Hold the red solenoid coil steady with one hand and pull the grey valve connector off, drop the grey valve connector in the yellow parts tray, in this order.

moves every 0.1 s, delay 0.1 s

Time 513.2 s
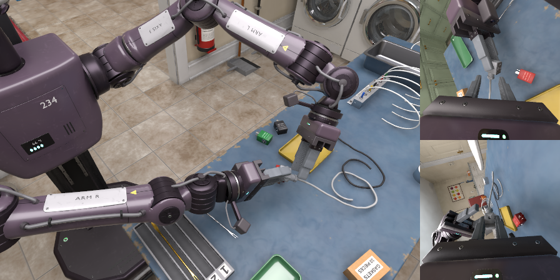C549 R542636344591522535474596510021e407603301 L548637342467580449500554584040e494570421

L494508495
L496504498500500500500
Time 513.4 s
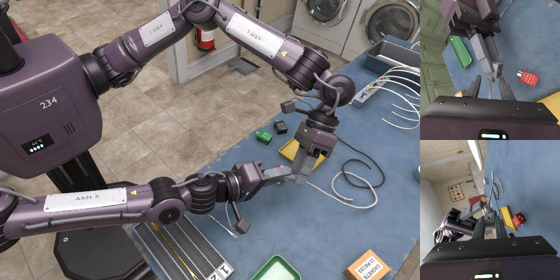C549 R542636344591522535474596510021e407603301 L547640340467580449500554584040e494570420

hold
hold
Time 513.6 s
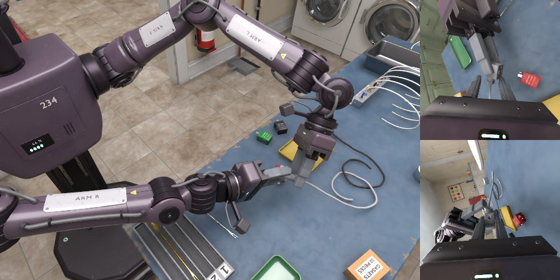C549 R542636344591522535474596510021e407603301 L547640340467580449500554584040e494571420

L499498500500500500460
hold
hold
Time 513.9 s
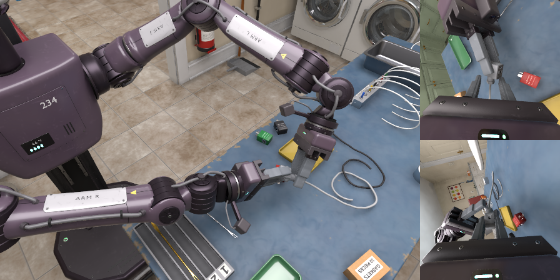C549 R542636344591522535474596510021e407603301 L547640340467580449500554584040e494571420

hold
hold
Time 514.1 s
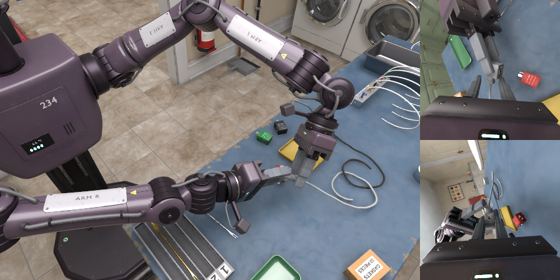C549 R542636344591522535474596510021e407603301 L547640340467580449500554584025e494571420

hold
R498499501500500499528
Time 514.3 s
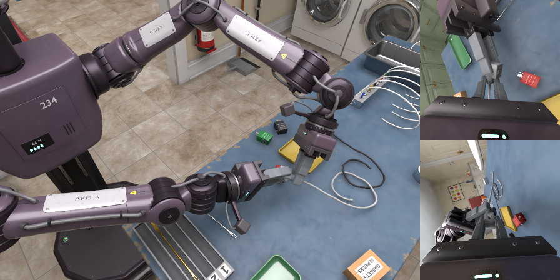C549 R542636344591522535474596510021e406603301 L547640340467580449500554584016e494571420

hold
hold
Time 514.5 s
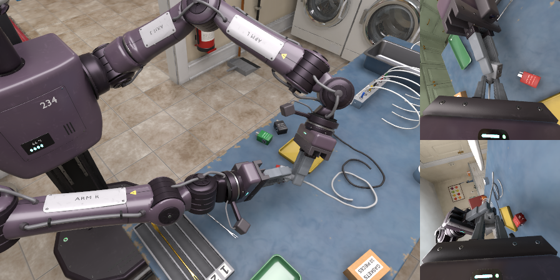C549 R542636344591521535474596510021e406603301 L547640340467580449500554584016e494571420

hold
L498499501
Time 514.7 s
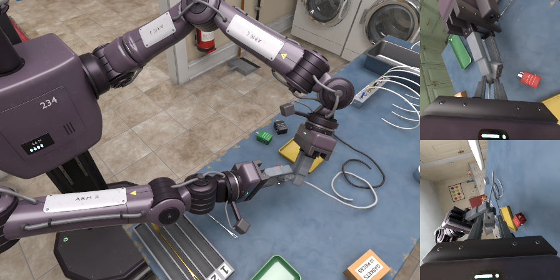C549 R542636344591521535474596510046e406603301 L547640340467580449500554584016e494571420

hold
R497499499 L498499501
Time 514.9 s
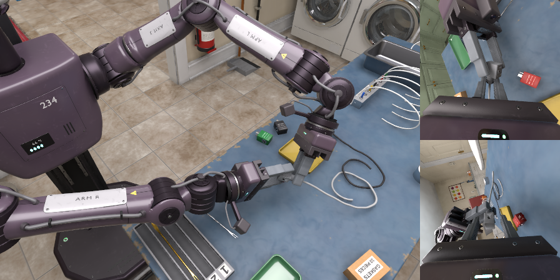C549 R542636344591521535474596510049e406603301 L547640340467580449500554584016e494571420

R492497497 L500499505500503498500
R485495495 L503500509499506496500
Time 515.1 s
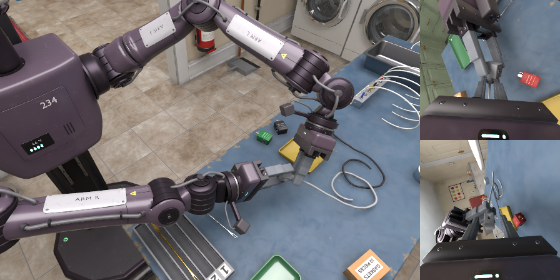C549 R541636343591521535474596510049e406603300 L547640341467580450502554584016e494571420

R478494492 L505500514498510494500
R473493490 L506501519498513493500
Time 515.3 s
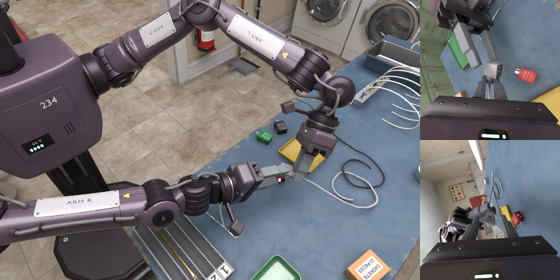C549 R537635342591521535474596510049e402601296 L549641344467581451510555583016e494571420

R472493490 L508502521498514492500
R475494491 L509503522498515491500
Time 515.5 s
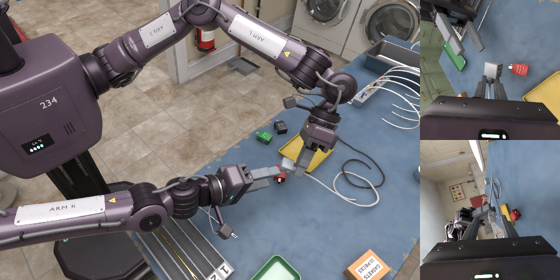C549 R531634339591521535474596510049e397598291 L551641348466582453522555580016e494571420

R481495493 L510503522498516490500
R487496496 L510502522498516490500
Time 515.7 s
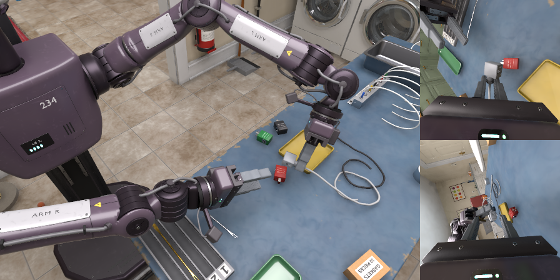C549 R527633338591521535475596510049e394597288 L554642353467584456536554576016e494571419

L509502522498515491500
L509502523498515491500
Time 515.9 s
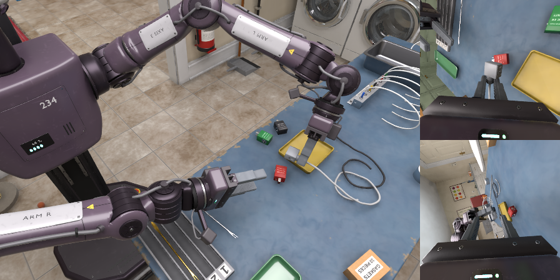C549 R525632337591521535474596510049e393596287 L556643358468585459549552570016e494571419

L509502523498516491500
R498499500 L509502522498516491500
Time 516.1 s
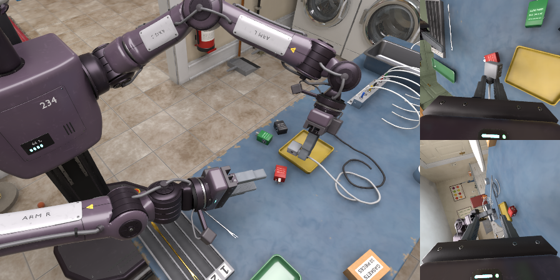C549 R525632337591521535474596510049e393596287 L559643363469587461561550562016e495572419

L509502521498515491500
L509503521498515491500
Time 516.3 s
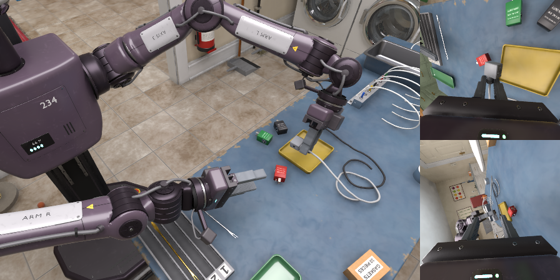C549 R525632337591521535474596510049e393596287 L561644368470588463571546553016e495573420

L508506520498513492500
L506512516499511494500
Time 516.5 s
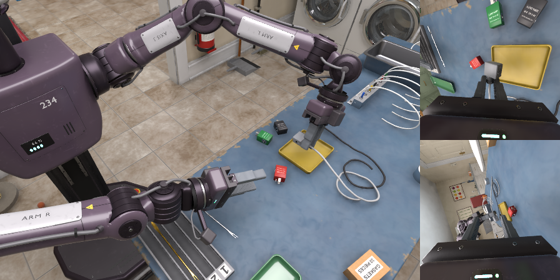C549 R525632337591521535474596510049e393596287 L564646372472589465579542545016e496574420

L503517510499507496500
L501520505499503497500
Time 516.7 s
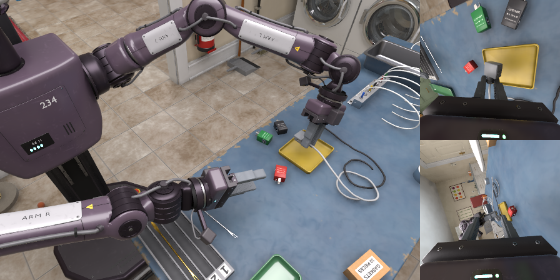C549 R525632337591521535474596510049e393596287 L565650375473590466583540540016e497576420

L499518502
R498499500 L498514501
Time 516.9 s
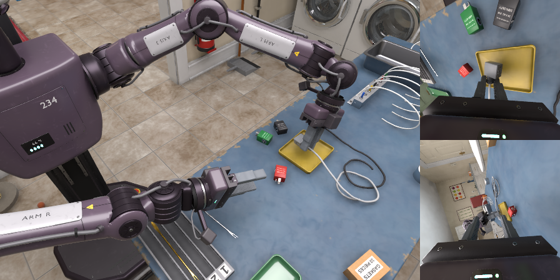C549 R525632337591521535474596510049e393596287 L565654375474590466584539539016e497577420

L498508501500500500500
hold
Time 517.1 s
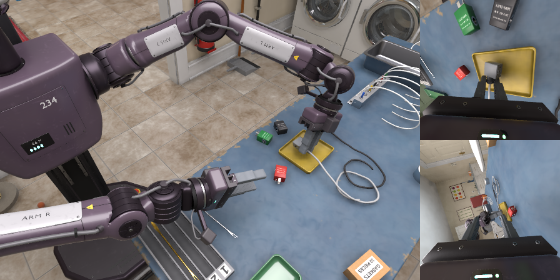C549 R525632337591521535474596510049e393596287 L565656375473590466584539539016e498578419

hold
hold
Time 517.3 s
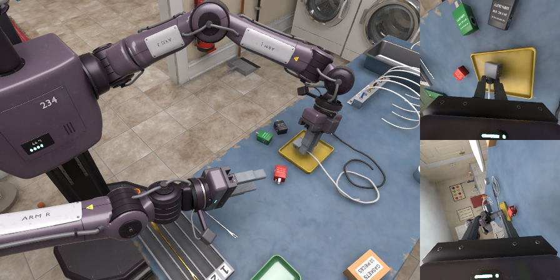C549 R525632337591521535474596510049e393596287 L565657375473590466583539539016e498578419

hold
L498498500500500500519
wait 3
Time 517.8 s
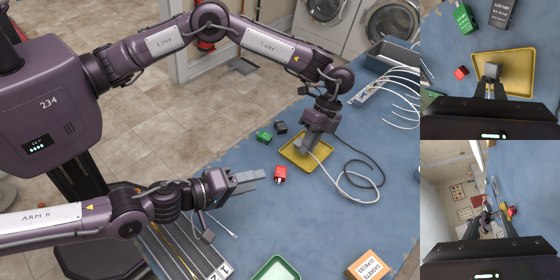C549 R525632337591521535474596510049e393596287 L565656375473590466583539539016e498578419

hold
hold
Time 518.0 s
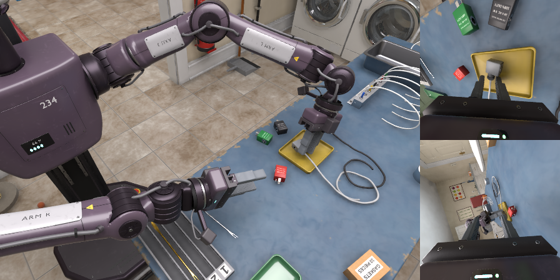C549 R525632337591521535474596510049e393596287 L565656375473590466583539539035e498578419

L498497500
L499490503
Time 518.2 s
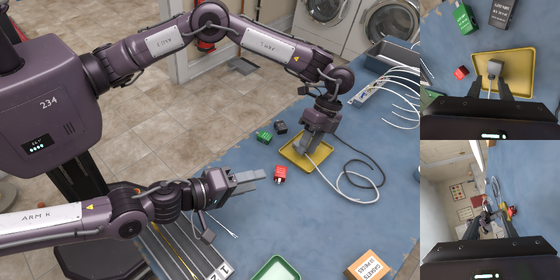C549 R525632337591521535474596510049e393596287 L565656375473590466583539539035e498578419

L500481506
L496470509
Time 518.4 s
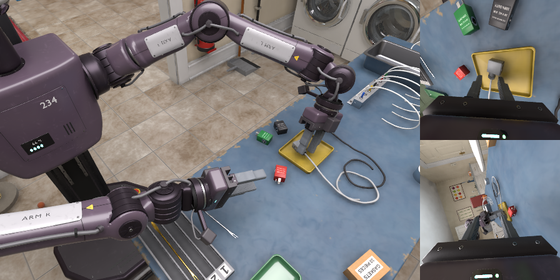C549 R525632337591521535474596510049e393596287 L566654376473590466583539539035e497577420

L489462509
L483461507
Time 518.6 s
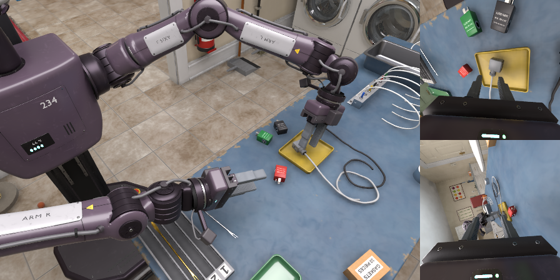C549 R525632337591521535474596510049e393596287 L565647378473590466583539539035e495572423

L481465505
L485474503
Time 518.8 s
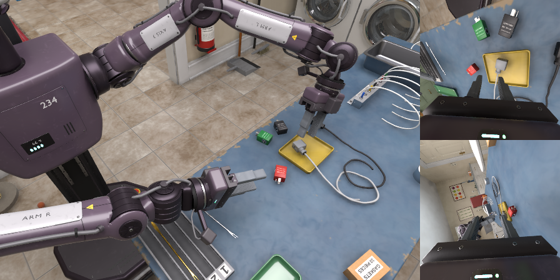C549 R525632337591521535474596510049e393596287 L561638380474590466584539539035e491566425

L490483502
L494492501
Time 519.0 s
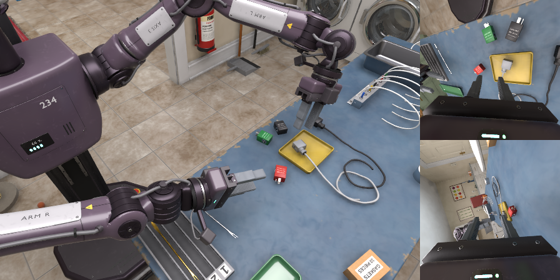C549 R525632337591521535474596510049e393596287 L559633380474590466584539539035e489564425

hold
hold
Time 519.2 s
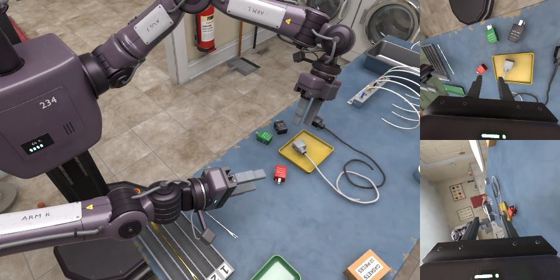C549 R525632337591521535474596510049e393596287 L558632380473590466583539539035e489563426

hold
hold
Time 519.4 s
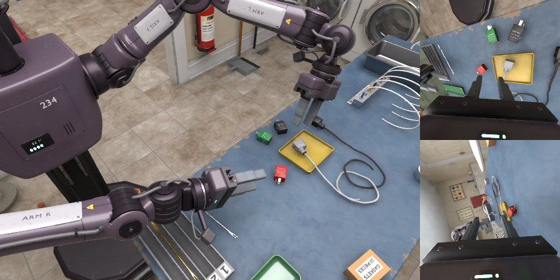C549 R525632337591521535474596510049e393596287 L558632380473590466583539539035e489563426

hold
hold
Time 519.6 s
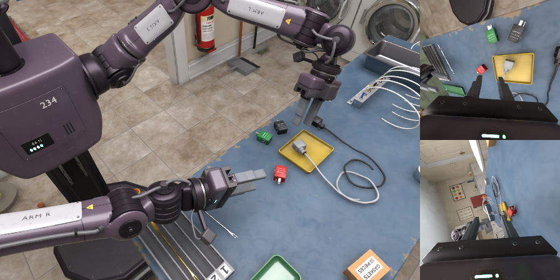C549 R525632337591521535474596510049e393596287 L558632380473590466583539539035e489563426

hold
hold
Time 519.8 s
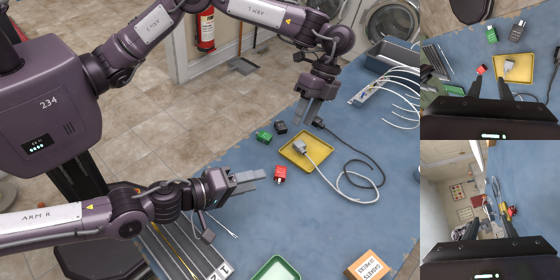C549 R525632337591521535474596510049e393596287 L558632380473590466583539539035e489563426

hold
